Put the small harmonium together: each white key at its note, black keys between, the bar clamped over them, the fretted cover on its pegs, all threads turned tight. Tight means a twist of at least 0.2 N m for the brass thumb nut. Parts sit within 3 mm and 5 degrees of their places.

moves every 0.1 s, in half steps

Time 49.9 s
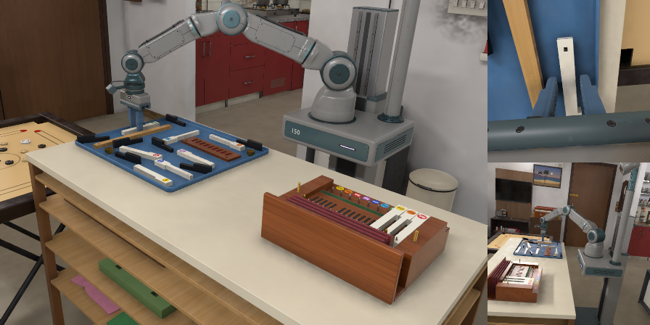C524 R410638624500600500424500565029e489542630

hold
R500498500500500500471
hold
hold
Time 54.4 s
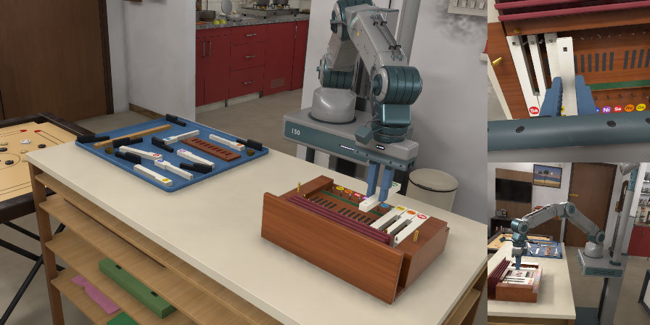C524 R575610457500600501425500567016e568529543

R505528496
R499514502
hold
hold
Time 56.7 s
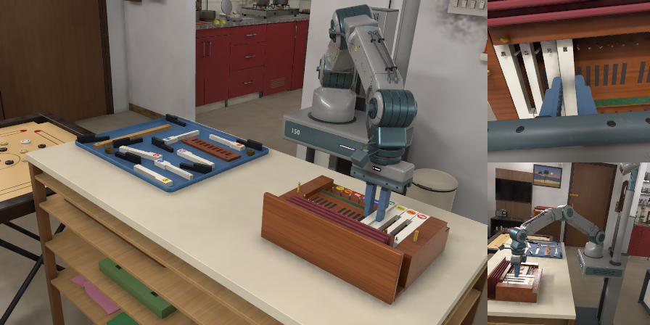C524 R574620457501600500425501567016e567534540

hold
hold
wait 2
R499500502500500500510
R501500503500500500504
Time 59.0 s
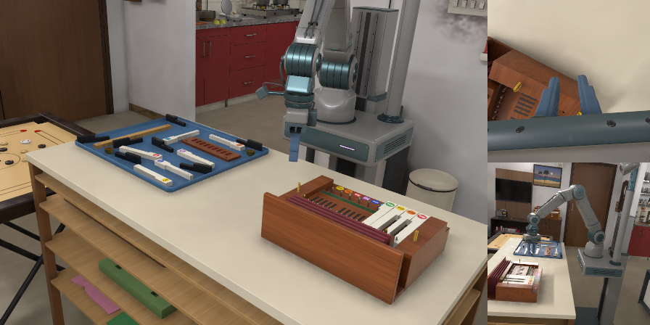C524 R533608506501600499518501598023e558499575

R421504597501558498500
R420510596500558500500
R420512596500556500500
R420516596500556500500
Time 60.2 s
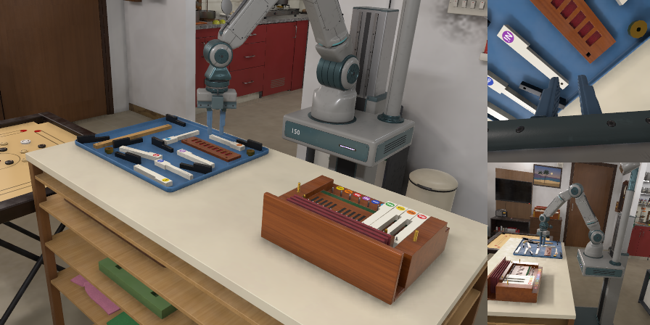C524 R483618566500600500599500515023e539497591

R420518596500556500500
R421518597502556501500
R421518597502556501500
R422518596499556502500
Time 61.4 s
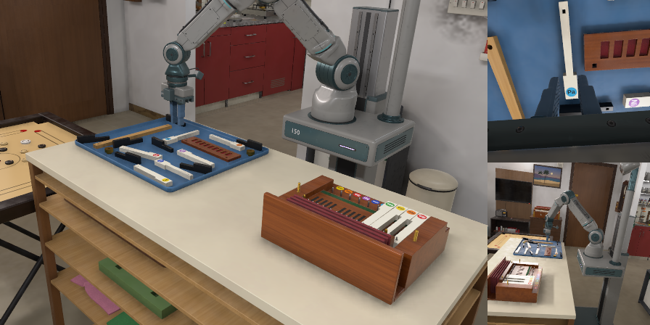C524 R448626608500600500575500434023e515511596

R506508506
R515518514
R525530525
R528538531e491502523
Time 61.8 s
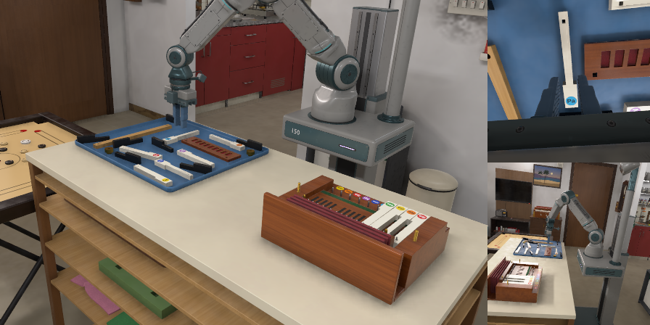C524 R451629611500600500576500434023e515511597

R523540524
R515536514
R506526506
R502516504
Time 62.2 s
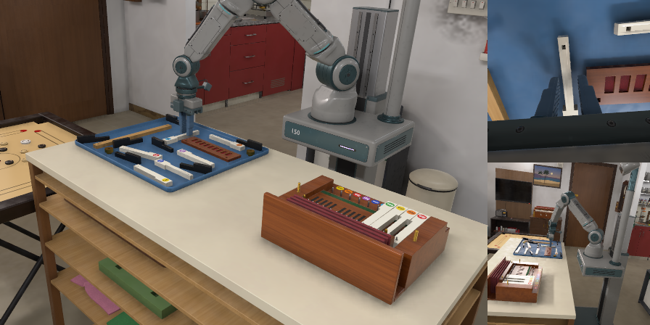C524 R455637614500600500576500434023e512513600

R500508500
hold
hold
hold
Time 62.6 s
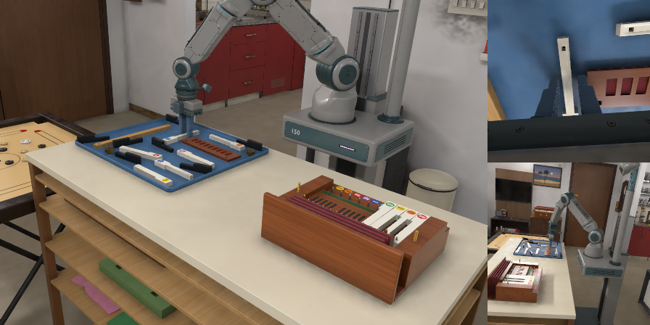C524 R455638614500600500575500434023e512513600

R500498500500500500477
hold
R500500500
hold
R500498500
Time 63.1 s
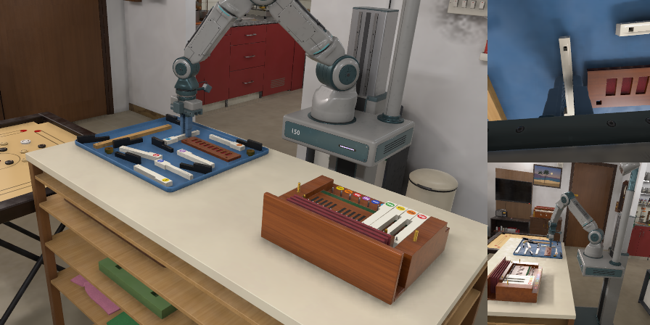C524 R455638614500600500575500434010e512513600

R500488500
R504474498
R517456480500488500500
R533446454500474500500
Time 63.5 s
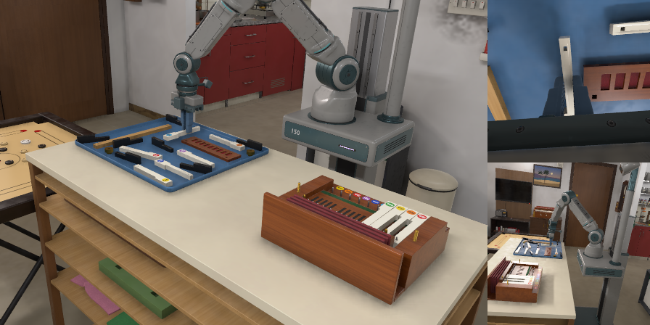C524 R456633613500600500578500437010e515510600

R554454428501458498500
R568468408501446498500
R573474400500442500500
R575474398500442500500
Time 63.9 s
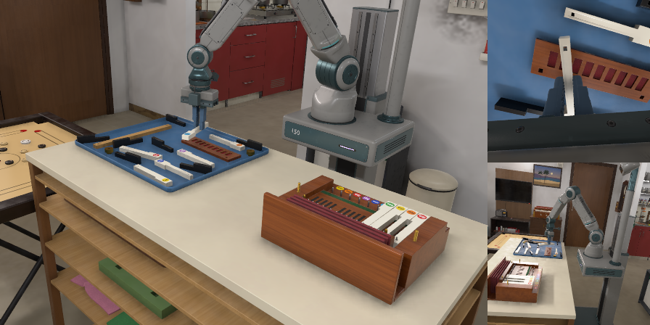C524 R470624595500600500595500470010e530501596

R575474398498442499500
R576474399499442497500
R575474401501442498500
R573474400500442500500
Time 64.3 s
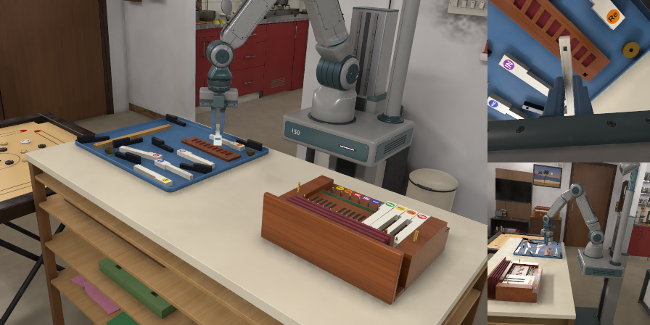C524 R486618573500600500599500513010e542495593

R575474398500440500500
R575474398498440499500
R575474398498442499500
R573474400500442500500
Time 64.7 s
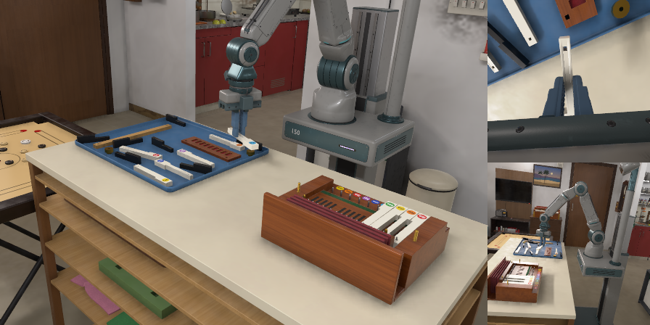C524 R503613551500600500583500555010e552492591

R575474401500442500500e520498486
R575474401500442500500
R573476400498442499500
R576482396499440497500
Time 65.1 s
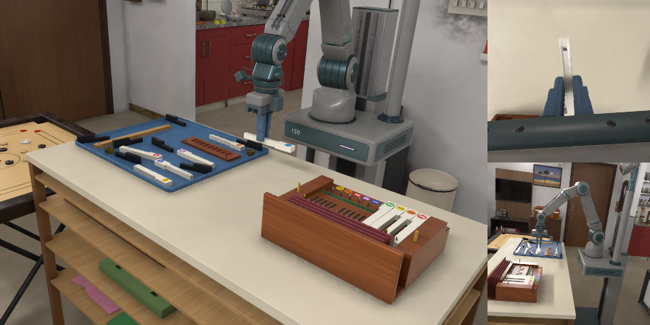C524 R519607529500600500551500586010e556492587

R576488396500440500500
R576494399500440500500
R577496397500440500500
R576498396500440500500
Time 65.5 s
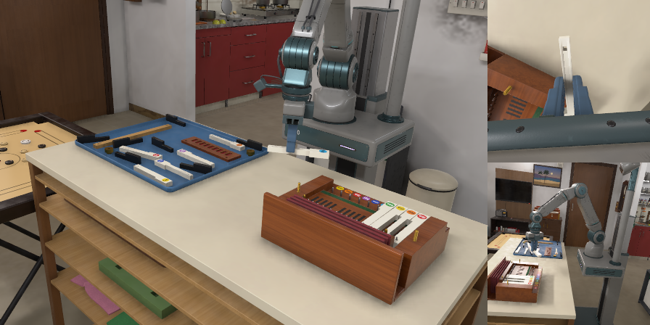C524 R536605507500600501508499600010e558497576

R577500397498442499500
R576500399498440499500
R576500399500440500500
R576500396500440500500
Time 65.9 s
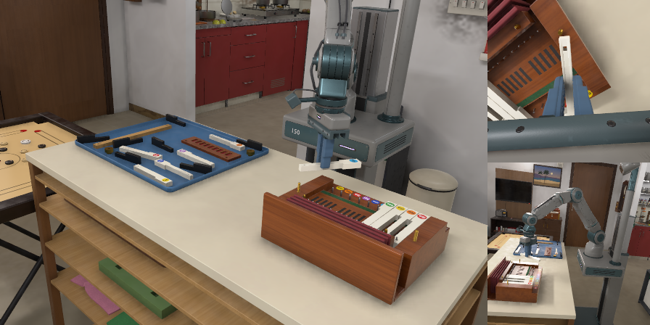C524 R553605485501600501463499593010e561507563

R577500397500440500500
R573504404498444499500
R555522426498456499500
R535540451497472501500
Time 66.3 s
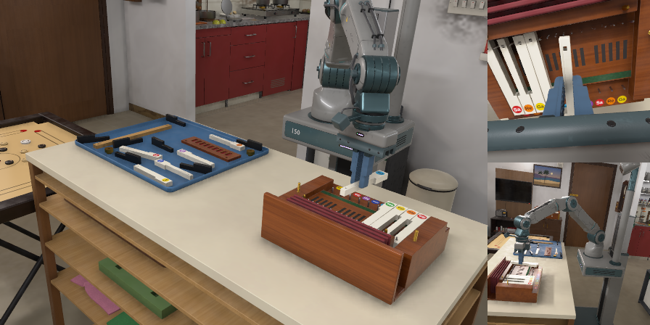C524 R568607465501600501429500571010e564521549

R516540477499486502500
R506526494500496500500
R500512500
hold
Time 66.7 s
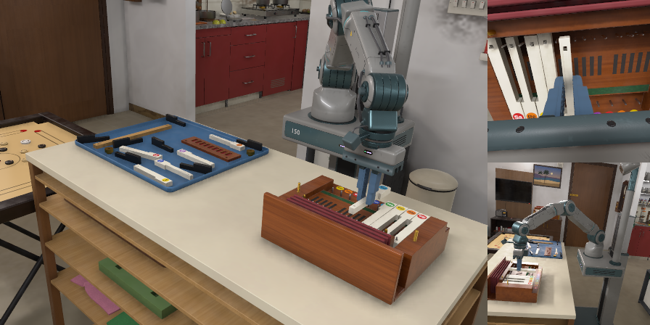C524 R570613462500600501425500566010e565526545

hold
hold
R500500500
R500502500
R498504499
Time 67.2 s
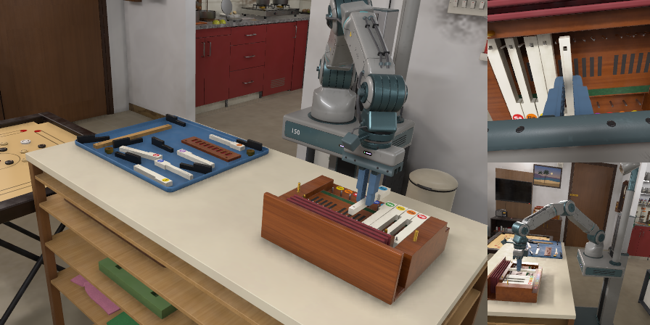C524 R570614462501600501425500567010e565526545

R498508499
R497510498
R498510499500498500500
R500510500
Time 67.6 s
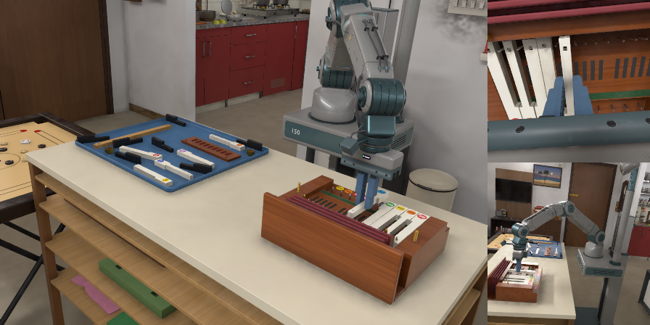C524 R570616462501600501425500566010e565527544

R499512502
R499512502
R500512500
R500512500
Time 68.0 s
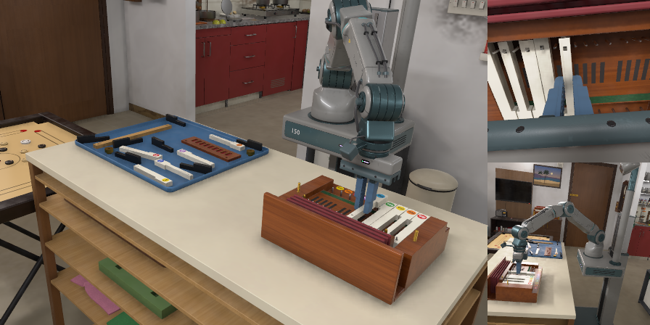C524 R570619462501600501425500566010e565528544

R500512500
R500510500
R500510500
R500508500
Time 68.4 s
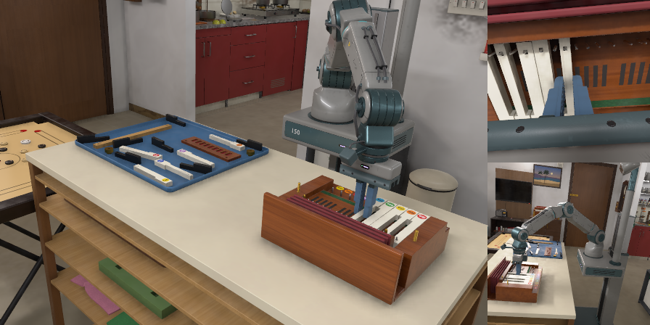C524 R570621462501600501425500566010e565529543

R499506502
R500500500
hold
hold
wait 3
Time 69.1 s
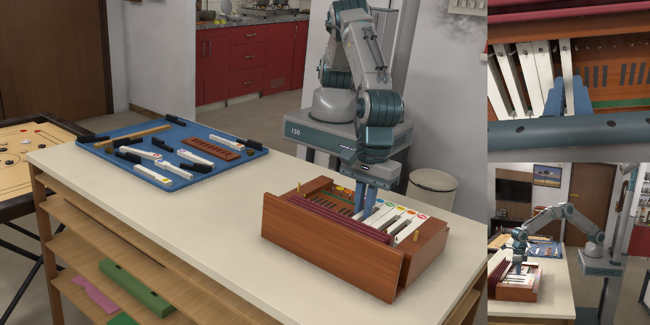C524 R570621462501600501425500566010e565530543

R499500502500500500510
R499500502500502500504
hold
hold
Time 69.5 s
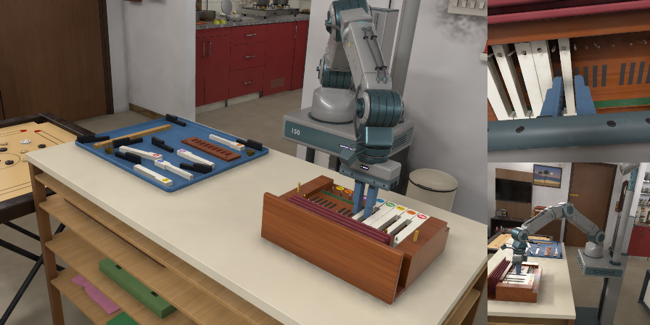C524 R570621462501600501425500567014e565529543

R500498500
R500488500
R500474500
R495450504500498500500
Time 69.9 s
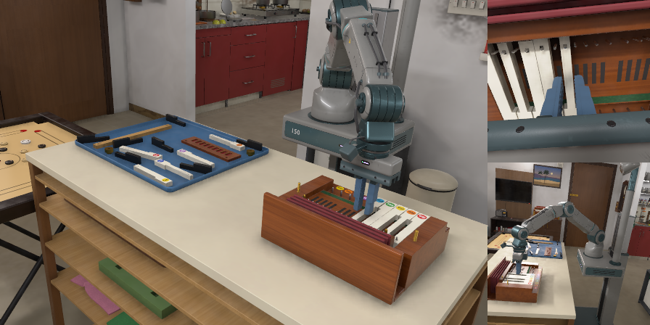C524 R570618462501600501425500566014e565528544

R487430510500494500503
R456444534500482500500
R418474560500468500503
R395494576500462500500
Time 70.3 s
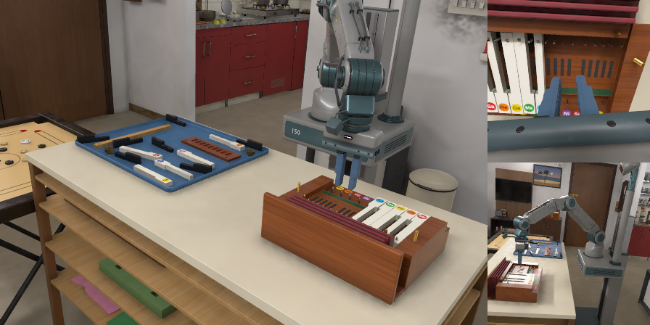C524 R557608471500600501415500553019e560519551

R392498579500460500500
R395500579500460500500
R395500579502460501504
R395502579502458501500
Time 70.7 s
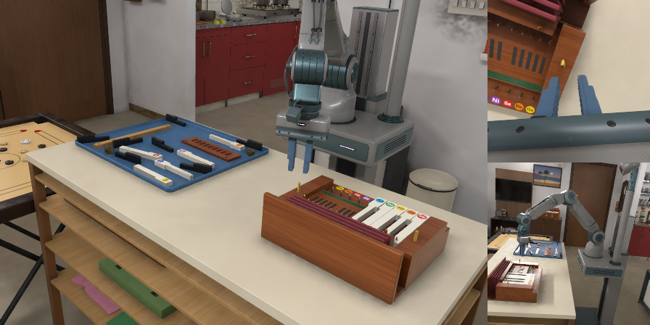C524 R534608488500600500403500525023e547510564

R395506579502458501500
R395512579502460501500
R395516579500460500500e441496553
R396520577500460500500e440500552
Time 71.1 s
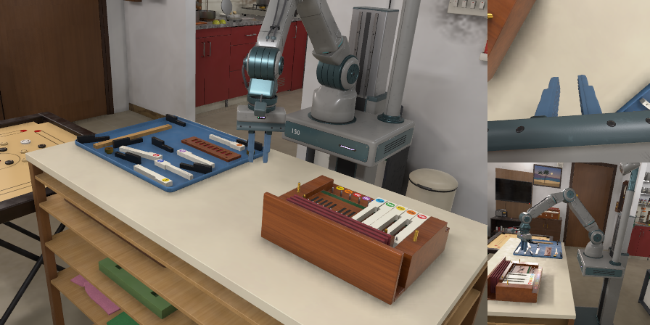C524 R511611504500600500400500494023e535507576

R396522577502460501500
R397526575502460501500
R396526577500460500500
R395526579500460500500
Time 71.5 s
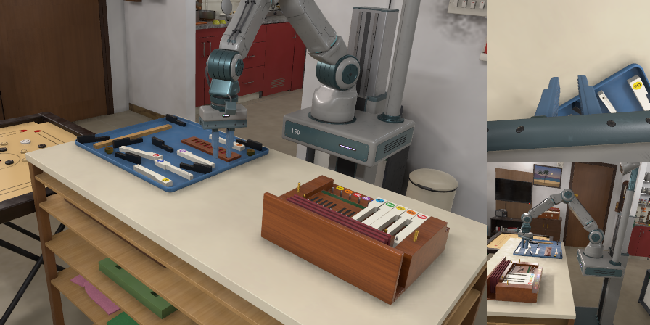C524 R488616521500600500407500464023e523509586

R396524577500460500500
R397526575502460501500
R397526575502460501500
R400524575500462500500
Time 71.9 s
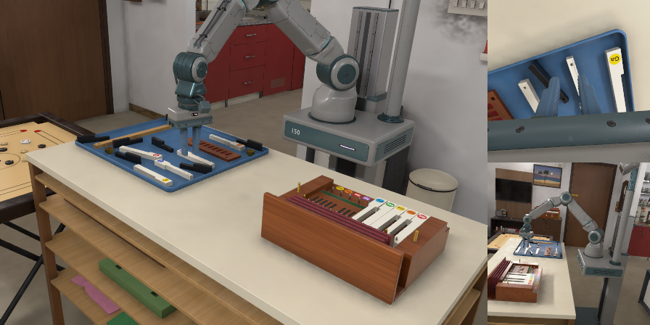C524 R466622537500600500421501438023e511515596

R405522571500464500500
R426518555499470502500
R452512536501480503500
R477504519502490501500
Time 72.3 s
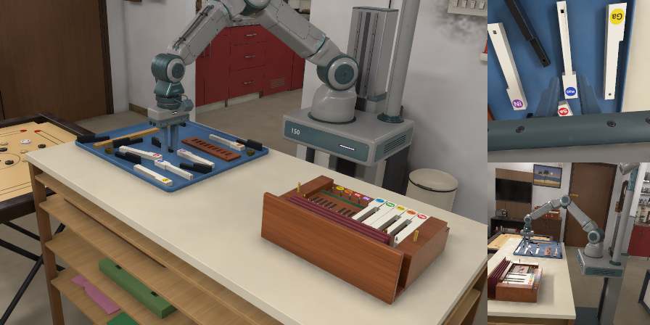C524 R452625548500600500435500424023e503521604

hold
hold
hold
hold
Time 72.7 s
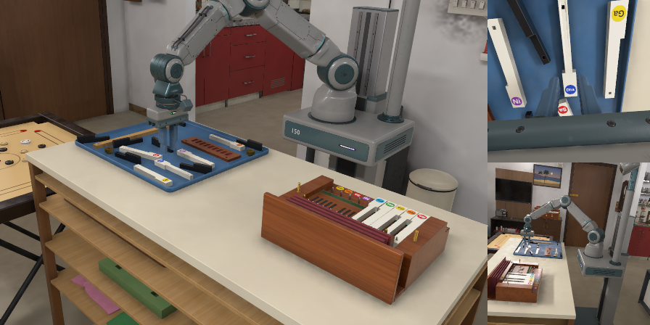C524 R451625548500600500435500424023e503522604

R507508493
R516518486
R529530476498500499500
R535538470
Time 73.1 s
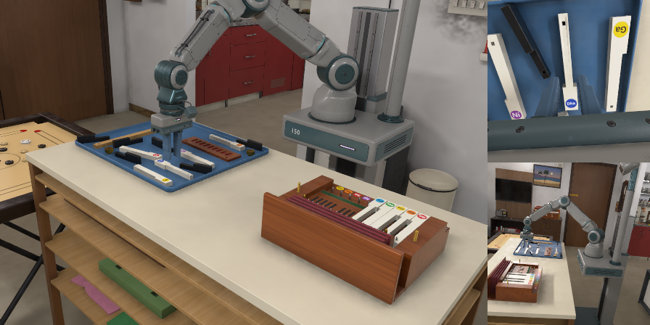C524 R455629545500600500435500424023e503523602

R530542474
R519538484
R509528494e490516496
R501516498
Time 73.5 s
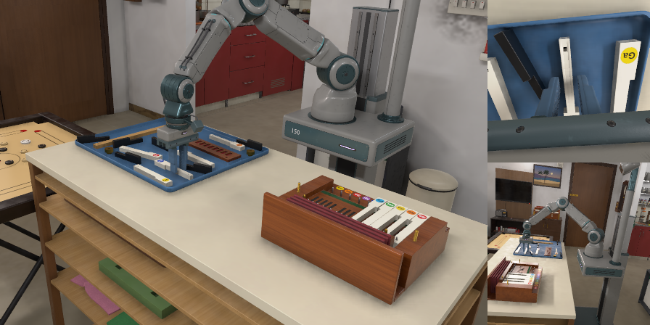C524 R459637541501600500435500424023e502526599

hold
hold
R502500501
hold
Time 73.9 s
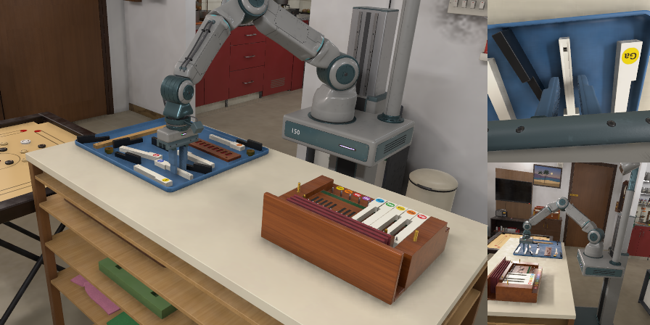C524 R459638541501600500435500424023e501527599

R500500500500500500477
hold
hold
hold
R500498500
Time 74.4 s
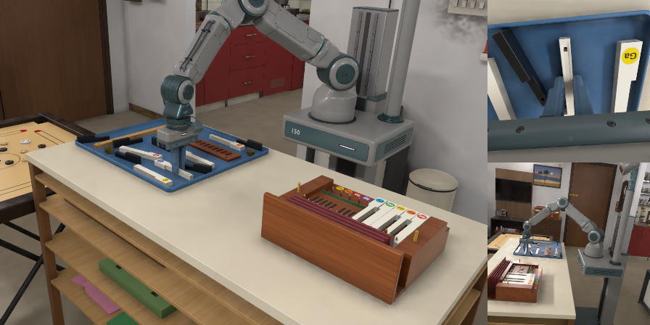C524 R459638541501600500435500424010e501527599

R500488500
R504472498500502500500
R520452486500510500500
R538440472500518500500
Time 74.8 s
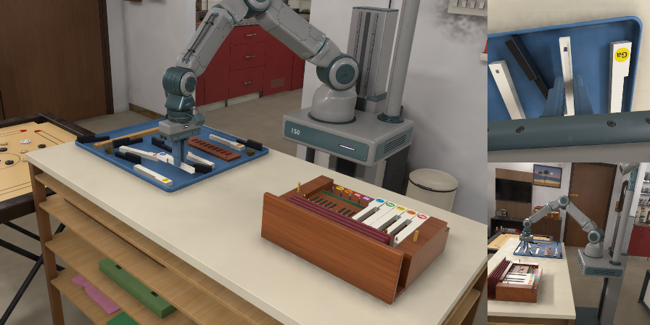C524 R462630539500600499431500427010e504523599

R567442452500528500500
R587450438501536498500
R594454431501540498500
R594456431500540500500
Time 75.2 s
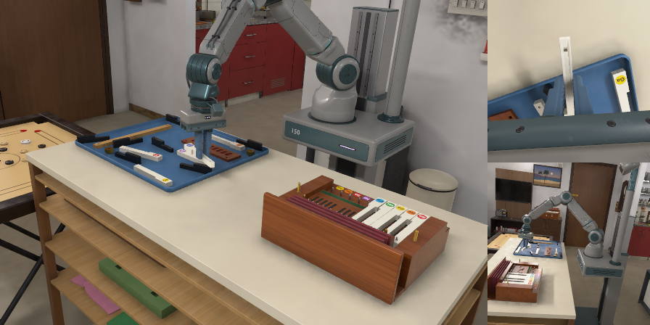C524 R478620528501600500416500445010e515513592

R596456432500540500500
R596456432500542500500
R595458429500542500500
R595460429498542499500
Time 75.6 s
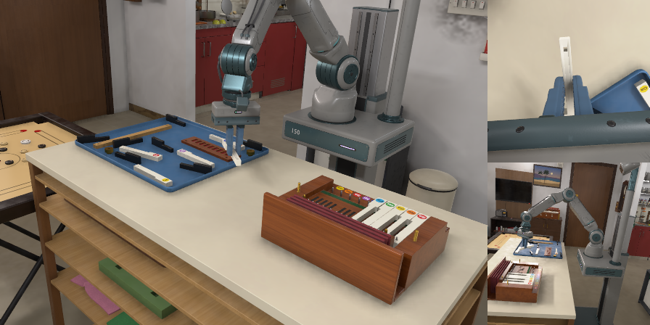C524 R501610511500600500403500478010e528507583

R598468429498542499500
R600476430500542500500
R601486428500542500500
R601494428501544498500
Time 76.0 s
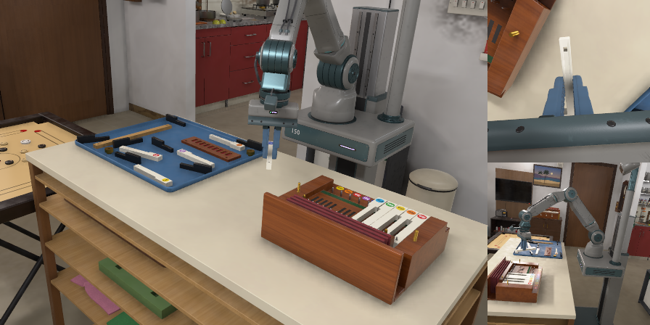C524 R523606496500600500400500510010e540506574

R602500426499544497500
R600500425498544499500
R602498426500544500500e546526448
R601500428500544500500
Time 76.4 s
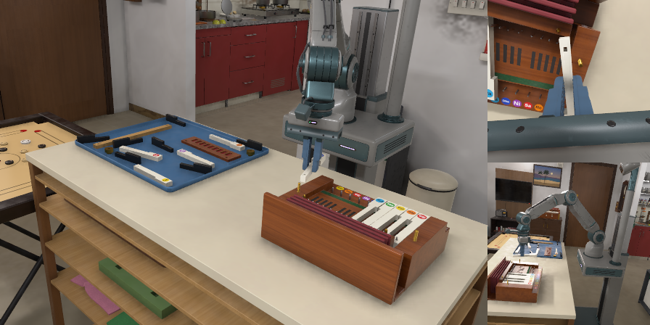C524 R546605480500600501409500542010e550511562

R601502428498542499500
R597504430498540499500
R575520447500532500500
R547538466500522500500
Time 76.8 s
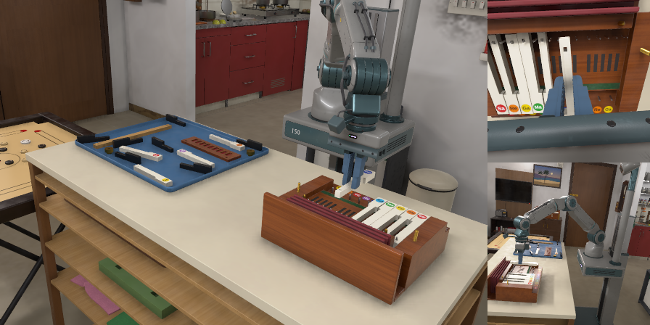C524 R564609467500600501424499564010e561519551

R521538485
R505528496
R499514502498500499500
hold
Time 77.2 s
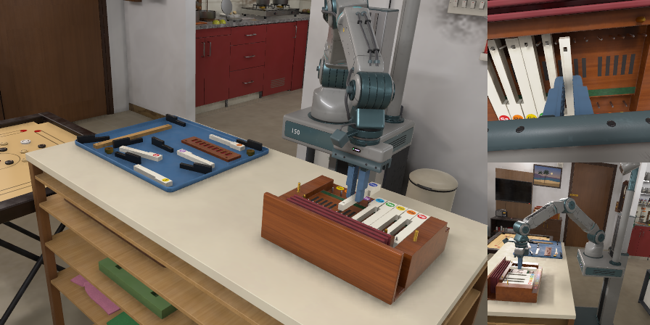C524 R566614466501600500425500566010e563522548

hold
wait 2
R498500499
R498502499
R499506497
